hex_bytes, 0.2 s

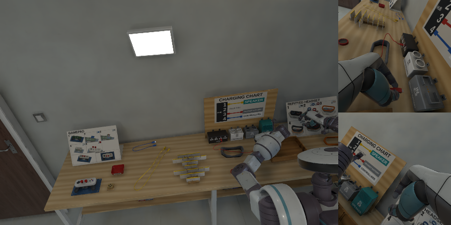R 849 1113 1312, -22 81 55, -36 -59 72, 8, tips 21 38 153, 24 78 155, 9 54 92. L 567 1292 1378, 6 70 71, 95 -26 19, 0, tips 18 -44 153, 25 -70 155, 9 -56 79. Base. Camera 2186, -7 57 82, 99 12 0

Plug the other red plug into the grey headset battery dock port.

800800800800800800EF28008008008008008008008008007E47E884D93C8B47DCFFF800800800800800800800800800800800800
